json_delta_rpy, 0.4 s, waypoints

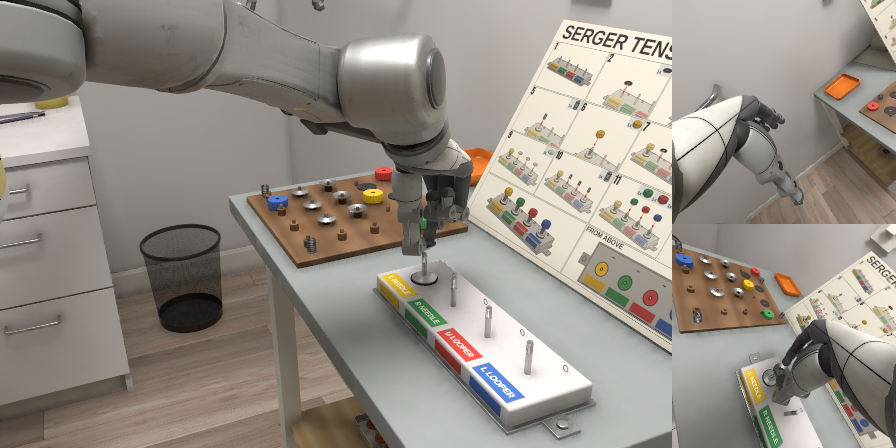R 624 -266 890, 0 -1 -100, 69 72 -1, 8, tips 17 34 122, 18 68 124, 7 48 69, -11 45 62. L 584 338 1087, 0 0 -100, -100 0 0, 104, tips 9 10 133, 25 -112 135, 6 -113 135, -11 -113 131. Base. Camera 381 -900 1222, 20 89 -41, 97 -24 -4

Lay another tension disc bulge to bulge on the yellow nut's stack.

{"right": {"position": {"x": -0.6, "y": 1.6, "z": 0.3}, "grip": 0.00, "thumb": {"thumb_x": -0.1, "thumb_y": 3.1, "thumb_z": -1.0}, "index": {"index_x": 0.9, "index_y": -3.4, "index_z": -1.6}, "middle": {"middle_x": 0.0, "middle_y": 0.0, "middle_z": -0.1}, "ring": {"ring_x": 0.0, "ring_y": -0.8, "ring_z": 0.5}}, "left": {"position": {"x": -0.2, "y": 0.1, "z": 0.1}, "rotation": {"roll": 0.0, "pitch": -0.1, "yaw": 0.0}}, "base": {"forward": 0.1, "left": -0.1, "turn_left": 0.0}}
